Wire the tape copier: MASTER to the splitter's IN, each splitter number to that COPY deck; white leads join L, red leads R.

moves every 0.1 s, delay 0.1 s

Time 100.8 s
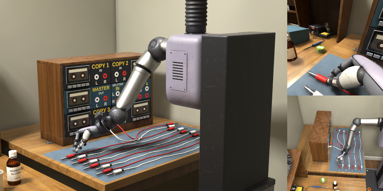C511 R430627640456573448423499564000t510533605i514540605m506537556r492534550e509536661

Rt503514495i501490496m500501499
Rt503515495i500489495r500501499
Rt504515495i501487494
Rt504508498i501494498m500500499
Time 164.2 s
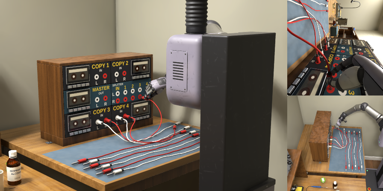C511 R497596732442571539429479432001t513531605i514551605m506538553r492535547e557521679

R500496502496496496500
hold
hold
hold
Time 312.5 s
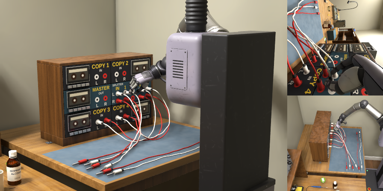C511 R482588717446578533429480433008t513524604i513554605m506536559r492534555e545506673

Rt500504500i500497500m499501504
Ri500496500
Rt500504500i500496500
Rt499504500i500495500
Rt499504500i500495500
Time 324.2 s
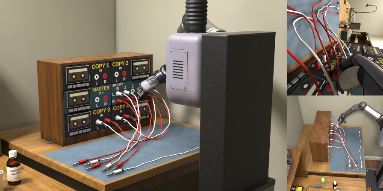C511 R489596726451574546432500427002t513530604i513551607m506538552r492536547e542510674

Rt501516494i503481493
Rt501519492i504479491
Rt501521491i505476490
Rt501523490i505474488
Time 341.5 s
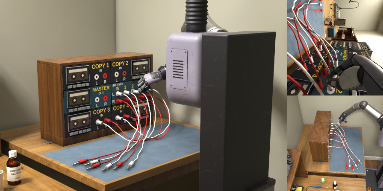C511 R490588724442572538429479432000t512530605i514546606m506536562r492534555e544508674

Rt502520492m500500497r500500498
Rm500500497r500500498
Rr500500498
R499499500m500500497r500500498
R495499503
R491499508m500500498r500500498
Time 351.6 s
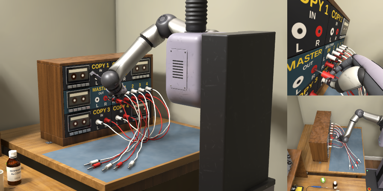C511 R461591698465576555568480571003t514529604i513550606m506538552r491536547e516515663

R491499508
Rt501514495i503484494
Rt501517494i503481493
Rt502519493i503479491
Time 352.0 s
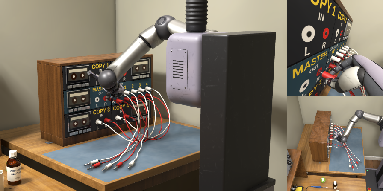C511 R458591700465576555567480571003t513529604i514550606m506538552r491536547e515517663

Rt503521491i503477489
Rt503524489i504475487
R498500500t502513496i502487495
R499500499t500501500i501501500
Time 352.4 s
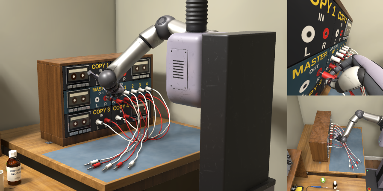C511 R458591701465576555567480571002t513529604i513549606m506538552r491536547e515517663

R500500498t500498500i501502500
R501500498t500497500i500502500
R504500495t500496500i500503500
R509501490
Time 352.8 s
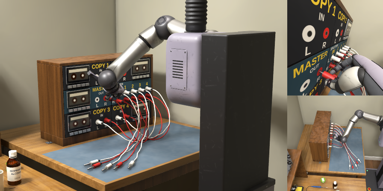C511 R458591700465576555567480571007t513526604i514552606m506538552r491536547e515516663

R510501488t500499500i500503500
R508500490i499502500m500499504r500499504
Ri499501499m500499505
Ri499500499m500498507r500500505
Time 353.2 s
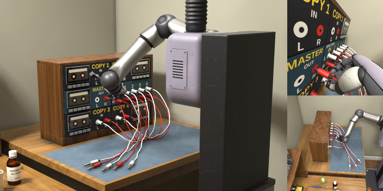C511 R461591697465576555567480571010t513524604i514555606m506538554r491535549e515515663

Ri499499500m500498504r500499505
Rm500499503
Rt500504500i500497500m500501504r500499503
R501500500i501493500
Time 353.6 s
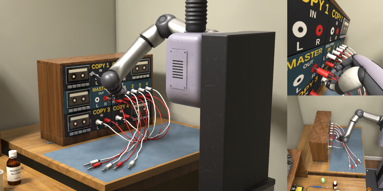C511 R461591697465576555567480571008t513524604i513555606m506536560r491534554e516515663

Rt500504500
Rt500504500i501494500
Rt500504500i501494499
Rt499504500
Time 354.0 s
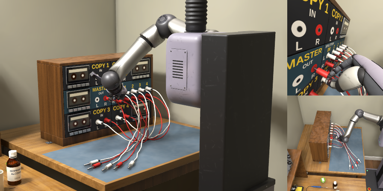C511 R461592698465576555567480571001t513529605i514548606m506537563r491534556e516515663

Rt500503499m500500499
Rt500508497i501490497m500500498r500500498
Rt501514494i502484493m500500497
Rt501517493i503482492m500500497r500500497
Rm500500497
Rm500500497r500500498
Rr500500498
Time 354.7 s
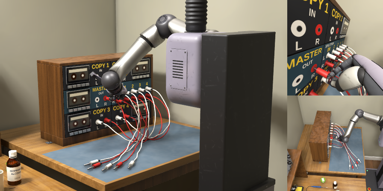C511 R461592698465576555567480571000t513531604i514545605m506537558r491534552e516515664

Rm500500497r500500498
R499499499
R496499503m500500498r500501498
R492499507m500500498r500501498
R488499511t502517494i503482492m500500498r500501498
R485499514t503517493i504481491m500501498r500501498
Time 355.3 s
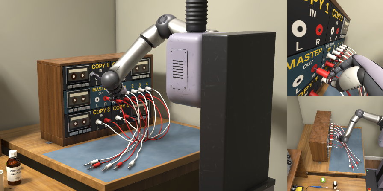C511 R461592698465576555567480571000t512531604i514546605m506537555r491535549e515516663

hold
R490500508r500501499
hold
hold
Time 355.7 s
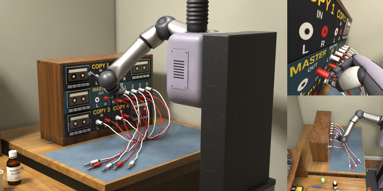C511 R459591700466576555568480571000t511531604i514545605m506538553r491536547e514517663

hold
R496499502t503515494i503484493m500499501
R499499499t502505498i501495497m500499504r500499503
R500500498t501494500i499508499m500499507r500498506
R501498497t501490501i499512500m500499507r500499505
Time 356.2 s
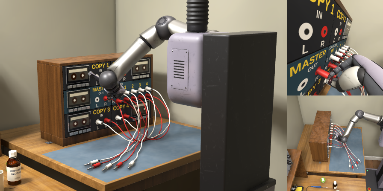C511 R459591700465576555567480571000t512531604i514546605m506537554r491536548e515517663

R505491492t501489501i499512500r500500505
R509485484500499500500t500493501m500500503r500499504
R512483470499493500500t500498500i500502500
R512487458498485500500
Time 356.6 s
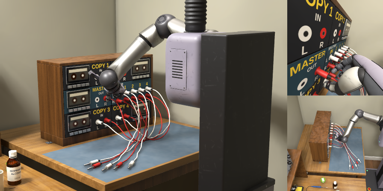C511 R460590698465576555567480571014t512521605i513559605m506536561r491534555e516514663

R508499449496475501500
R504511445495468501500i500499500
R501521444494464502500
R499525444494462501500e506502505
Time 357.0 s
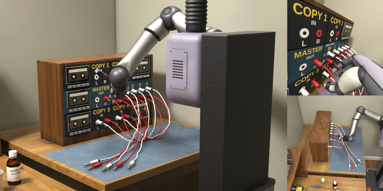C511 R462588684453577543550483585014t512521604i513559605m506537562r491534556e520507663

R498526444494461502500
R497527444494461502500
R497527444494461502500
R496527444494461501500
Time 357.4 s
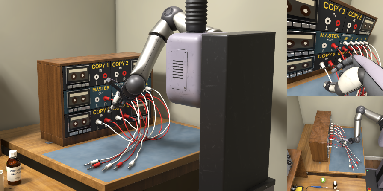C511 R461596666439578516511489599014t512521604i513558605m506537562r491534556e521509665

R496527445494461501500
R495527445494461501500
R495527445494461502500
R494528445494462502500
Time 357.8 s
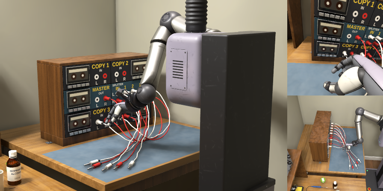C511 R460605647438577484469495595014t512521604i513558605m506537562r491534556e520513666

R493533449494466502500
R492537455495472501500
R492538467497481501500
R493533479
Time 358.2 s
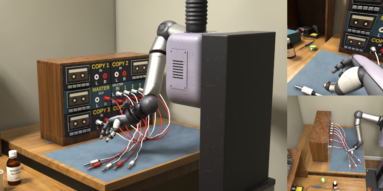C511 R458615630448574457436500577014t512521604i513558605m506537562r491534556e516523666

R495522489
hold
hold
hold
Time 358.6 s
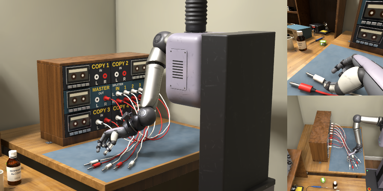C511 R456624625452573452429500571014t512521604i513558605m506537562r491534556e513531665

hold
R495504495
R491508491
R488512488
R488514489
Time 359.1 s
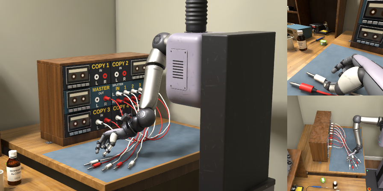C511 R455625624452573452429500571014t512521604i513558605m506537562r491534556e512533664

R491515491
R494514493
R497510495
R498505497
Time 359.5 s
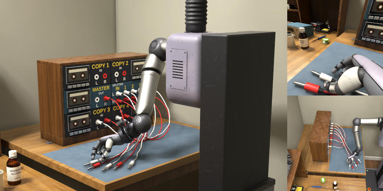C511 R451630621452573452429500571014t512521604i513558605m506537562r491534556e509537661

hold
hold
hold
Rt500505500i500496500
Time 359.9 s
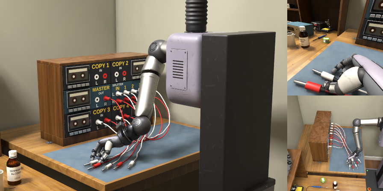C511 R451631620452573452429500571014t513521604i513558605m506537562r491534556e509539661

hold
Ri500496500
Rt499505500i500496500
Ri500496500
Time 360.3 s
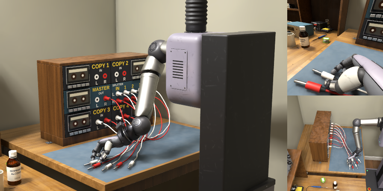C511 R451631620452573452429500571008t514525605i513554605m506537562r491534556e509539661

Rt499505500i500496500
Rt499505500i500496500
Rt500505498i501496499
Rt500515494i502486494m500500498r500500498
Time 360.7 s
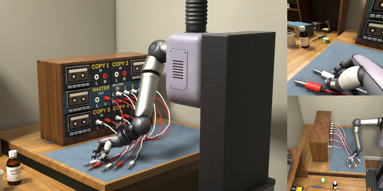C511 R451631620452573452429500571003t514528605i513552606m506537562r491534556e509539661

Rt501523490i504478490m500500497
R500494500t500515495i502486495r500500497
R501484500t500511496i502490496m500500497
R503469505500502500500r500500498
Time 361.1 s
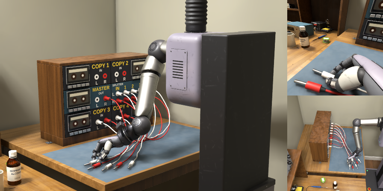C511 R451631620452573452429500571001t513529604i513550605m506537560r491534553e509539661

R508454512501505500500t501511496m500500497r500500498
R511448522502513500500r500500498
R513451531504523500500
R512459537505532500500t502514495i502487495m500500498r500500498
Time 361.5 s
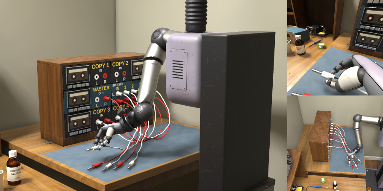C511 R453617625448574456435500576002t513529604i514551605m506537556r491534551e511528663

R511466541506537500500t502516494i502484494m500500498r500501498
R510470542506539500500t503519493i503482493m500500498r500501498
R510472542506539500500t503521491i504480491m500501498
R510472542506539500500t503524489i503478489r500501499
